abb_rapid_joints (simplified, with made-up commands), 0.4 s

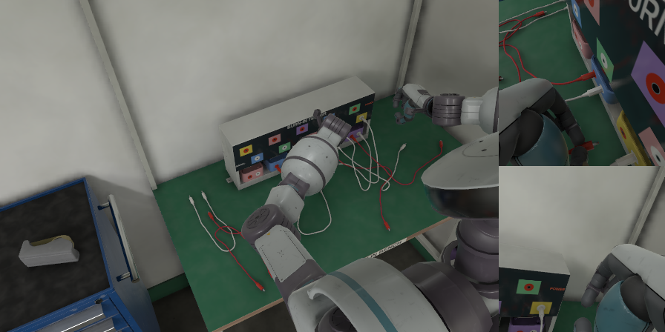R joints 70 79 -79 116 16 -50 101, 685 -456 244, 43 10 -90, 82 -47 34, 7, tips 24 39 133, 26 78 135, 9 55 93. L joints 66 -2 -70 62 31 -94 155, 761 -178 51, 29 -39 -87, -1 -91 41, 0, tips 24 -46 133, 27 -69 136, 9 -56 79. Torso joints 554. Base. Camera -124 405 1190, 64 -25 -73, -43 -90 -8
T_ROB_R: MoveAbsJ [70.3,79.2,-78.6,115.8,15.9,-49.9,101.0], v10, fine, tool0;
T_ROB_R: g_MoveTo 7.0;
T_ROB_R: Set_thumb [24.0,38.7,133.4];
T_ROB_R: Set_index [26.5,77.8,135.2];
T_ROB_R: Set_middle [9.0,54.5,92.7];
T_ROB_L: MoveAbsJ [65.9,-2.1,-69.9,62.1,31.2,-94.5,155.0], v10, fine, tool0;
T_ROB_L: g_MoveTo 0.0;
T_ROB_L: Set_thumb [24.3,-45.9,133.3];
T_ROB_L: Set_index [27.2,-69.0,136.0];
T_ROB_L: Set_middle [8.7,-55.5,78.9];
Set_torso [554.1];
Set_base [0.0,0.0,0.0];

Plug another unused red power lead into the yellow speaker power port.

T_ROB_R: MoveAbsJ [70.3,79.3,-78.6,115.8,15.9,-49.9,101.0], v10, fine, tool0;
T_ROB_R: g_MoveTo 7.3;
T_ROB_R: Set_thumb [24.0,38.9,133.4];
T_ROB_R: Set_index [26.5,77.7,135.3];
T_ROB_R: Set_middle [9.0,54.5,92.8];
T_ROB_L: MoveAbsJ [66.5,-1.9,-71.4,61.7,32.4,-93.4,155.3], v20, fine, tool0;
T_ROB_L: Set_thumb [26.3,-54.9,129.3];
T_ROB_L: Set_index [29.2,-59.0,130.0];
T_ROB_L: Set_middle [8.7,-56.5,76.9];
